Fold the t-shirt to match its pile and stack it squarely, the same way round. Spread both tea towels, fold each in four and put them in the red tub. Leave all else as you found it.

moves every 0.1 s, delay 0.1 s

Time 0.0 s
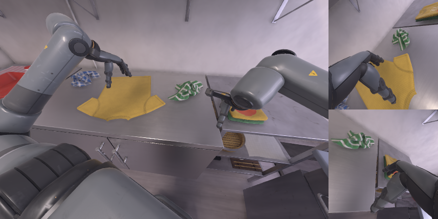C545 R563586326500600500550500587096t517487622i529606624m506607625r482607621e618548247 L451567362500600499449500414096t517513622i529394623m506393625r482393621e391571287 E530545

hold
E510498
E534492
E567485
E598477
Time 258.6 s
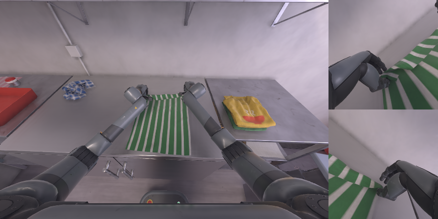C549 R543632409500594534499466594025t517526624i525567625m506567625r486568621e572608285 L470632399503594534492534406026t517474623i525432625m506432624r486432621e426609280 E500549

R499498499t500498500i500502500m500502500r500502500 L501498498
R499498499t500494500i501506500m500506500r499506500 L501498498t500505500i500495500m500495500r500495500
Rt500498500i500501500m500501500r500501500 L501498498i500498500m500497500r500497500
R500498500t500493500i501506500m500506500r499506500 L501498497t500506500i500495500m500494500r499495500
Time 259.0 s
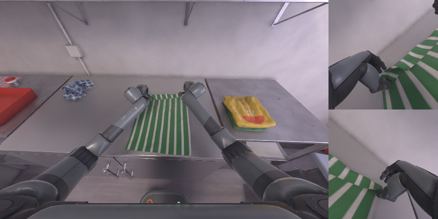C549 R543632409500594534498466594034t517522624i526572625m506572625r485572621e572608285 L470632399503594534492534406035t517479623i526427625m506427624r485427621e426609280 E500549

Rt500498500i500501500m500501500r500501500 L501498497t500503500i500498500m500497500r500498500
R500497500t500493500i501506500m500506500r499506500 L501498497t500506500i501494500m500494500r499494500
R499497499t500499500i500501500m500501500r500501500 L502498497t500502500i500498500m500498500r500498500
R499497500t500494500i501506500m500506500r499506500 L502497496t500507500i501493500m500494500r499493500
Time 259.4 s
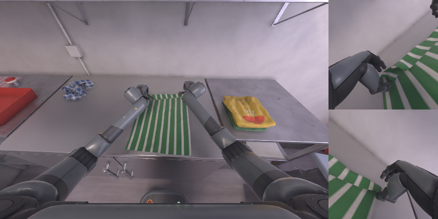C549 R543631409500594534499466594043t517517624i526576625m506576625r485577621e572607285 L471631397503594534492534406045t516484623i526423625m506422624r485422621e426609279 E500549

R499498500t500499500i500501500m500501500r500501500 L502497496t500502500i500498500m500498500r500498500
R499497500t500493500i501506500m500507500r499507500 L501498496t500507500i501493500m500493500r499493500
R499497499t500498500i500501500m500501500r500501500 L501498496t500502500i500499500m500499500r500499500
R499496499t500493500i501507500m500507500r499506500 L502497496t500507500i501494500m500494500r499494500
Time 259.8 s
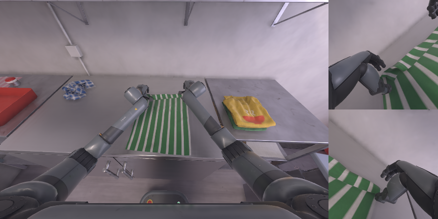C549 R543630408500594534499466594051t516513624i527581625m506581625r484581621e572607285 L471630396503594534492534406055t516489623i527417625m506417624r484417621e426610278 E500549

R499497500t500498500i500502500m500502500r500502500 L502496495t500502500i500499500m500499500r500499500
R499497500t500493500i501507500m500507500r499507500 L502496495t501507500i501493500m500493500r499493500
R499497499t500492500i501507500m500507500r499508500 L501497496i501494500m500494500
L501498497
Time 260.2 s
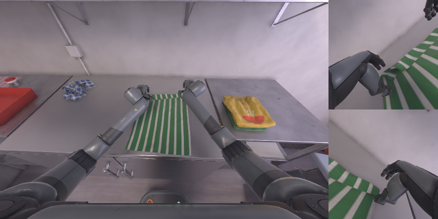C549 R542629408500594534499466594062t516508624i527586625m506586625r484586621e572607285 L472628394503594534492534406065t516494623i527413625m506412624r484412621e425610277 E500549

R500499500
Re504498501 Lr500499500
hold
hold
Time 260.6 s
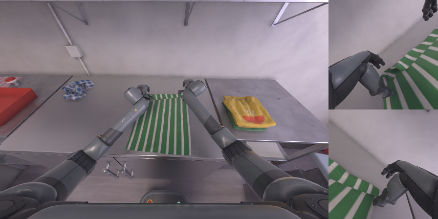C549 R542628408500594534499466594075t516501624i528592625m506592625r483593621e573607286 L472628393503594534492534406074t517498623i528408625m506407624r483408621e425610277 E500549

hold
hold
R489501495502500500500 L502501503502500500500
R478502491504500500500 L505502507504500500500
R476502491504500500500 L506502508504500500500
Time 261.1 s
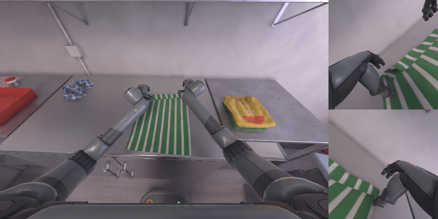C549 R540628408500594535499465594076t516500624i528592625m506592625r483593621e572607285 L473628394503593535492535407075t517499623i528408625m506407624r483408621e425611277 E500549

R479502493504500500500 L506501508504500500500
R483502495505500500500 L504501509505500499500
R489502497504500501500 L503501510504500499500
R495501500502500501500 L502501510502500500500
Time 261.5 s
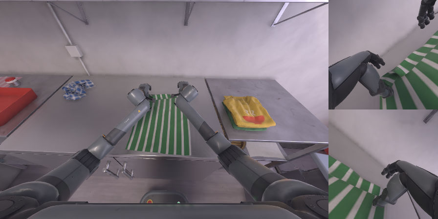C549 R531629405500591542499458591076t516500624i528592625m506592625r483593621e568611282 L475629398504591541493542409075t517499623i528408625m506407624r483408621e428611278 E500549

R499500503501500500500 L501499511
R501499506 L500499512
R501499508 L500499513
R501499510 L500500513
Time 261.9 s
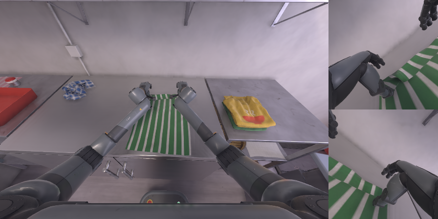C549 R530629406499590543499457590076t516500624i528592625m506592625r483593621e567611282 L476629403503590543492543410075t517499623i528408625m506407624r483408621e431609281 E500549

R501499511 L500499514
R500499512 L500499514
R500499512 L500499514501500500500e504491511
R500499512 L500499514
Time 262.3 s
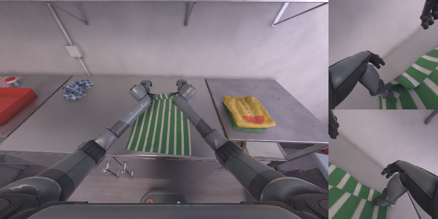C549 R530629411499590543499457590076t516500624i528592625m506592625r483593621e565608286 L476628409504590543492543410075t517499623i528408625m506407624r483408621e433606286 E500549

R500499512 L500499514
R501500511 L501499514
R501500510 L501499515
R501500511 L500500516
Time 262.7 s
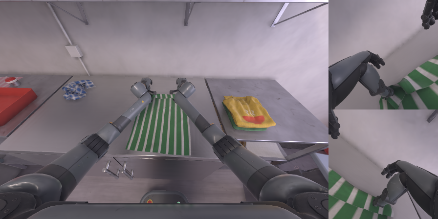C549 R530629416499590543499457590076t516500624i528592625m506592625r483593621e563605290 L476628415504590543492544410075t517499623i528408625m506407624r483408621e436603290 E500549

R500500512e500489511 L500500516
R500501512e502488511 L500500516
R502500512e499488510 L500500517
R501499511e496489509 L501499516
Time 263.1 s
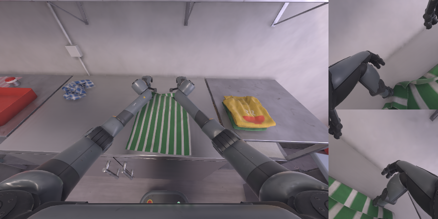C549 R530629421499590543499457590076t516500624i528592625m506592625r483593621e563600294 L476628422504590543492544410075t517499623i528408625m506407624r483408621e441597296 E500549

R500500509 L501499514
R500500508 L500499512
R500499506 L500499509
R500497504 L499497507
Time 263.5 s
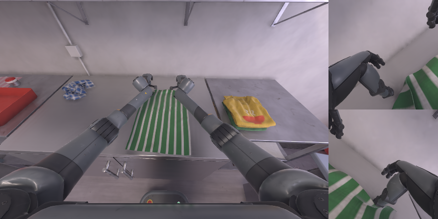C549 R530629425499590543499457590076t516500624i528592625m506592625r483593621e560596298 L477628429504590543492544410075t517499623i528408625m506407624r483408621e447591301 E500549

R499492502 L498493505
R498486501 L498486503
R497482501 L496483502
R497487501 L497488501
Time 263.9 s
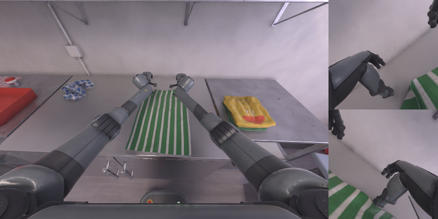C549 R530626427499590543499457590076t516500624i528592625m506592625r483593621e560594299 L476626431504590543492544410075t517499623i528408625m506407624r483408621e448588302 E500549

R499495500 L499496500
hold
hold
R503500494498501500500t501501500i500499500m500499500r500498500 L505500491
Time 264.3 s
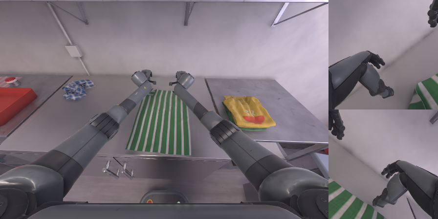C549 R529622427499590543499457590076t516500624i528592625m506592625r483593621e560593299 L475622432504590543492544410075t517499623i528407625m506407624r483407621e447587303 E500549

R506500489495502500500t501503500i500498500r500496500 L509500480
R509500486492502500500t501514501i499492501m500495500 L511501473
R510500484491503500500t500502500i500496500 L513500472
R511501483490504501500t500502500i500497500m500495500r500496500 L515501472
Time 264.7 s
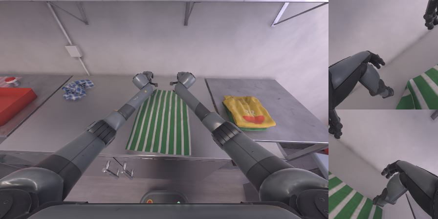C549 R532623423500593537501463593069t517504624i527589625m506591625r484590621e562595298 L479622425504590544492544410075t517499623i528407625m506407624r483407621e443595298 E500549

R511502483489504501500t500499499i500499499m500495500 L515501473e491516485
R509502484488504500500i500497500m500495500r500496500 L513501476
R508503485488504500500t500502500i500496500m500495500r500496500 L511503480
R506504486489502500500t500504500i500496500r500495500 L510506485
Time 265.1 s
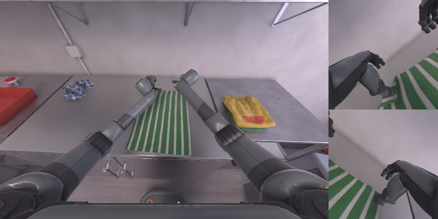C549 R536624415501598522507478597061t517507624i527585625m506584625r484586621e565596297 L484623413503590544493544411075t517499623i528407625m506407624r483407621e439602291 E500549

R506506488490501501500i500496500m500497500r500495500 L509509489
R505508491490500501500t500504500i500497500 L506511494
R504509493491500501500t500504500i500497500m500498500r500497500 L502510498
R502509494493500500500t500504500m500498500 L499510500
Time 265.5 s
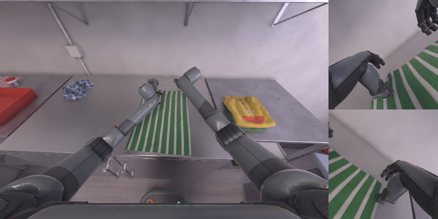C549 R539627409500600506509494599053t517511624i527581625m506580625r484581621e565595298 L488626408503590544493544410075t517499623i528407625m506407624r483407621e439606288 E500549

R501508495495500500500t500506499i500496499m500497499 L498509501
R500504497497500500500t500512499i499492499m500495499 L499505501
Rt499500500i500501500m500501500
R500500500i500503500m500502500
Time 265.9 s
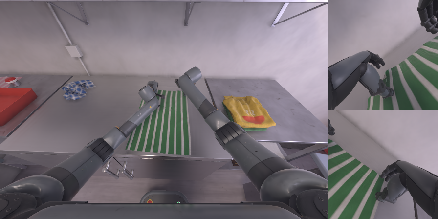C549 R539630407500600498509502600042t517518623i526576624m506577624r485579621e565595298 L488630408504590544493544410075t517499623i528407625m506407624r483407621e440606287 E500549

hold
Ri500501500 L499500501
L495500506
L492499511501500500500
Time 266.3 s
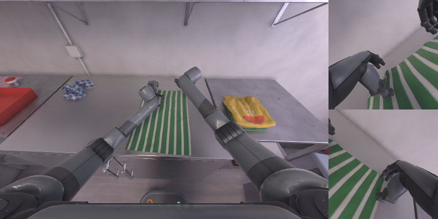C549 R539630407500600498509502600047t516515624i526578624m506579624r485579621e564594298 L488630408504590544493544410075t517499623i528407625m506407624r483407621e440606287 E500549

L490499513502500500500
L489499513502500500500
L489499513502500500500
L489499513502500500500
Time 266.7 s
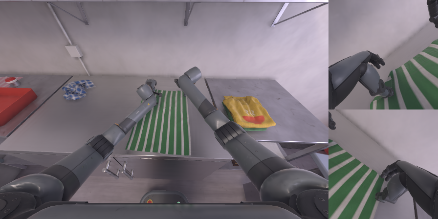C549 R539630407500600498509502600047t516515624i526578624m506579624r485579621e564594298 L483629414504589545493546411075t517499623i528407625m506407624r483407621e440604290 E500549

L490499513502500500500
L489499514503500499500
L489499514504500499500
L489499513504500500500
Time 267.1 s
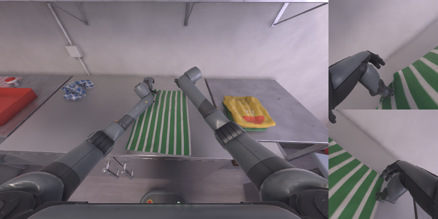C549 R539630407500600498509502600047t516515624i526578624m506579624r485579621e564594298 L479629420504587548493549413075t517499623i528407625m506407624r483407621e441601293 E500549

L489499513503500500500
L489498514503500500500
L488498514504500500500
L489498514504500499500
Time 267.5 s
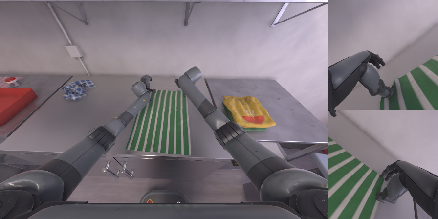C549 R539630407500600498509502600047t516515624i526578624m506579624r485579621e564594298 L474629426504585553493553415075t517499623i528407625m506407624r483407621e443598296 E500549

L489498513504500499500
L490496512504500500500
L492496510503500500500
L494496507502500500500
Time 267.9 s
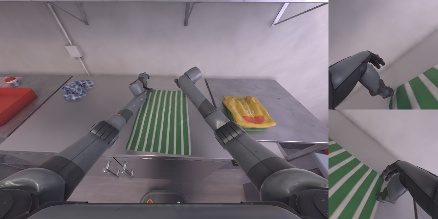C549 R539630407500600498509502600047t516515624i526578624m506579624r485579621e564594298 L469628432505582557493557418075t517499623i528407625m506407624r483407621e447593299 E500549

L492492508503500500500
L496496505
Re502500500 L502504501500501499500e510494503
hold
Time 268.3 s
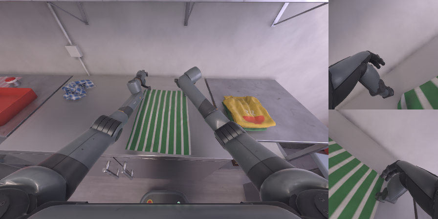C549 R539629407500600498509502600047t516515624i526578624m506579624r485579621e564594298 L466624436505579561494561421075t517499623i528407625m506407624r483407621e451589302 E500549

hold
hold
hold
hold
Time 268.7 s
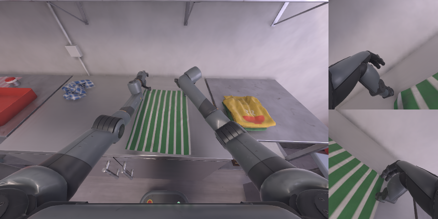C549 R539630407500600498509502600047t516515624i526578624m506579624r485579621e565594299 L467626436506580560493561421075t517499623i528407625m506407624r483407621e453588302 E500549

hold
L499499500
hold
hold
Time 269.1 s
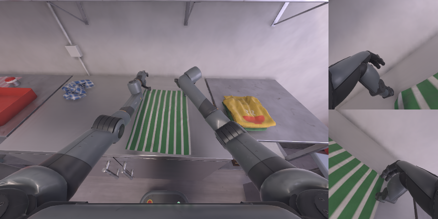C549 R539630407500600498509502600047t516515624i526578624m506579624r485579621e565594298 L466626436505580560494561421075t517499623i528407625m506407624r483407621e452588302 E500549

hold
hold
Le504499500
hold
Le507500499
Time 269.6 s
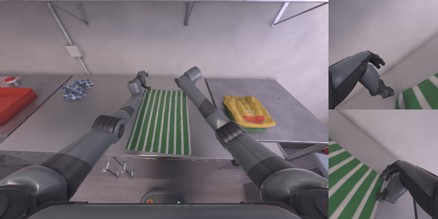C549 R539630407500600498509502600047t516515624i526578624m506579624r485579621e565594298 L466626436505579560493561421075t517499623i528407625m506407624r483407621e453588302 E500549

L500499500
Le507500499
L495495501500499501500t500499500i500501500m500501500r500501500
L494488502500498501500
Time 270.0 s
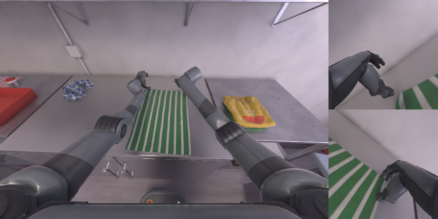C549 R539630407500600498509502600047t516515624i526578624m506579624r485579621e565594298 L466626436506580560494560421075t517499623i528407625m506407624r483407621e455588302 E500549

L498493498497499501500t500498500i500502500m500502500e481508497
L501497495495500501500i500502500m500502500r500502500e476509496
L502498492493500500500t500496500i500502500m500502500r500501500e478507497
L503495492492500500500t500495501m500501500r500503500
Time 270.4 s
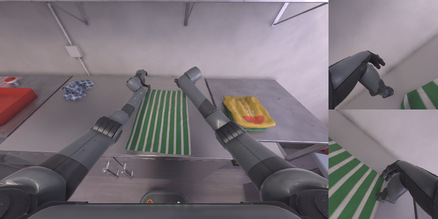C549 R539630407500600498509502600047t516515624i526578624m506579624r485579621e565594298 L465623436504581558493558419072t517498623i528409625m506409624r483408621e449591301 E500549

L503496491492500501500t500490500i500504500m500502500r500505500
L503497489490500501500t499497500i500505500m500504500r500503500
L503499487487500501500t500494500m500502500r500505500
L503501484485500501500t499500500m500501500r500501500
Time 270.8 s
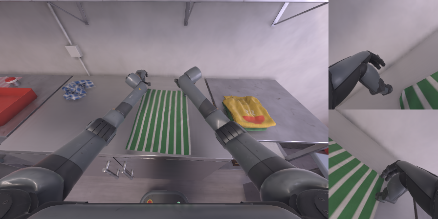C549 R539630407500600498509502600047t516515624i526578624m506579624r485579621e565594299 L467622431503589546493546412061t517490623i527413625m506411624r484413621e443592300 E500549

L504503483484500501500t500497500i500505500m500505500r500504500
L505504484485500501500r500505500
L505505485485500501500t500498500i500505500m500505500
L504506487487500501500i500501500m500501500
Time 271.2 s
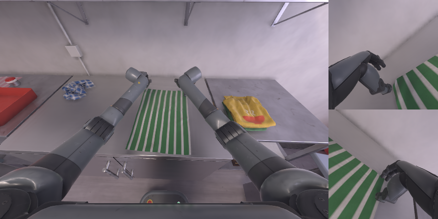C549 R539630407500600498509502600047t516515624i526578624m506579624r485579621e565594299 L469624423502597525492525403054t517488623i527418625m506416624r484417621e442590301 E500549

L503506490489500501500t500492500i500504500m500502500r500502500
L502507492490500501500t500499500i500502500
L502507493491500501500t500499500r500502500
L502507494493500500500t500502500m500503500
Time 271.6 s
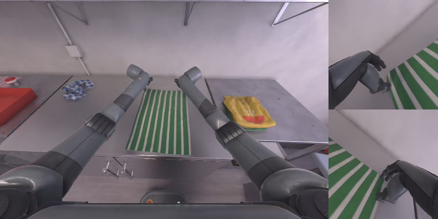C549 R539630407500600498509502600047t516515624i526578624m506579624r485579621e565594298 L470627417500600507491507401046t517483624i526422625m506418625r484420621e445587303 E500549

L502506496494500500500
L501504497
hold
hold
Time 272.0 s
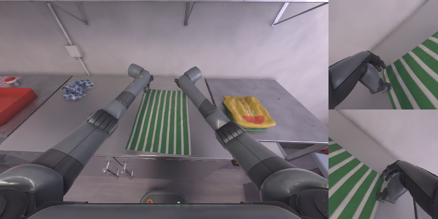C549 R539630407500600498509502600047t516515624i526578624m506579624r485579621e565594298 L471629415500600498491498400047t517485624i526422625m506421625r485421621e447584304 E500549

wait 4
L501500500
hold
hold
hold
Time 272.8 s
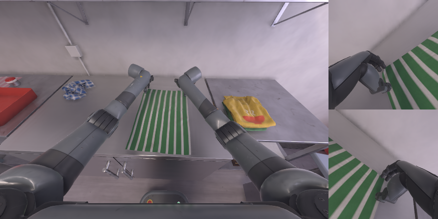C549 R539630407500600498509502600047t516515624i526578624m506579624r485579621e565594298 L471630415500600498491498400047t517485624i526422625m506421625r485421621e447585304 E500549

R499502500 L501502500
R498504501 L503504499
R497505501 L504505499
R497505501 L503506499
R498506501 L502506499
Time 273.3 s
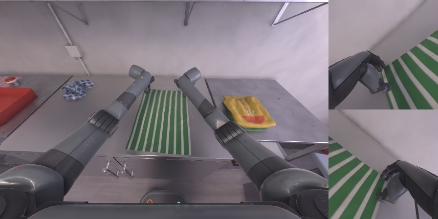C549 R539631407500600498509502600047t516515624i526578624m506579624r485579621e564594299 L472631415500600498491498400047t517485624i526422625m506421625r485421621e448585304 E500549

R498506500 L501507499
R499506500 L500507499
R500506500 L500506499
R500505500 L500504500
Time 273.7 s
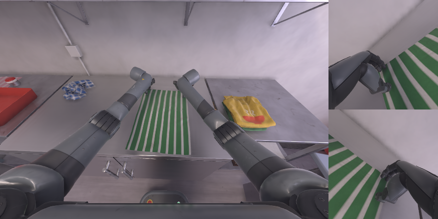C549 R538634408500600498509502600047t516515624i526578624m506579624r485579621e563594299 L473634415500600498491498400047t517485624i526422625m506421625r485421621e448585304 E500549

R500504500 L500503500
L501503499
hold
R500502500m500500501 L500503500
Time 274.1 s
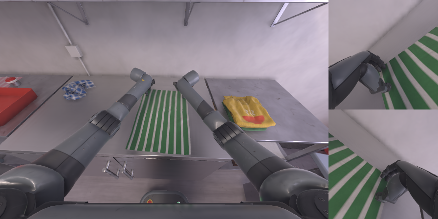C549 R538635408500600498509502600047t516515624i526578624m506579624r485579621e563595299 L473635415500600499491499400047t517485624i526422625m506422624r485421621e449586304 E500549

hold
Rt501503500i500498501m500498501r500497500 Lt500498500i500502500m500502500r500503500
R500503499t501505500i500496500m500495500r500494500 L500503499t500495500i500505500m500505500r500505500
R500503498i500495500m500495500 L500503498r500506500
R501504497t500505500i499494500m500495500r501494499 L499503497t500496500i500505500m500505500r501506499
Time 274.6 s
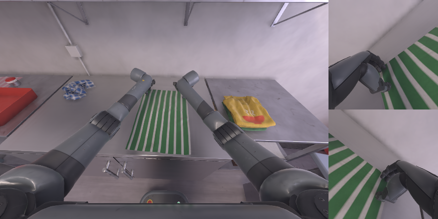C549 R538635408500600499509501600042t517518624i526576625m506576625r485575621e563595298 L473635415500600499491499400041t517482624i526424625m506425624r485425621e449586304 E500549

R501503497t500504500m500495500r501494499 L499503497t500496500i500505500m500505500r501506499
R500503497t500504500i500495500m500495500r500494500 L499503498t500496500r500506500
R500504498t500504500i499494500m500495500 L499503498t500496500i500504500m500504500
R500503498t500504500i499494500m500495500r500496500 L499503498t500496500i500504500m500504500r500504500
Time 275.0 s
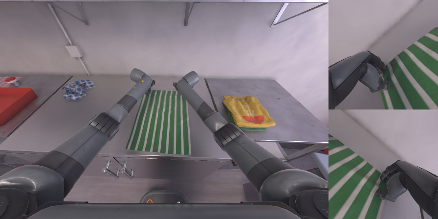C549 R538635407500600499509501600031t517523624i526570625m506570625r486568621e564596298 L473635414500600499491499400031t517478624i526429624m506430624r486432621e448587303 E500549

R500503497t500505500i499495500m500495500r500495500 L499503497t500496500i500504500m500504500r500505500
Rt500505500i499494500m500495500r500495500 L499503497t500496500i500504500m500504500r500505500
R500503498t500505500i499494500m500495500r500495500 L499503498t500496500i500504500m500504500r500505500
R500503497t500505500i499494500m500495500r500495500 L498503498t500496500i500504500m500504500r500505500
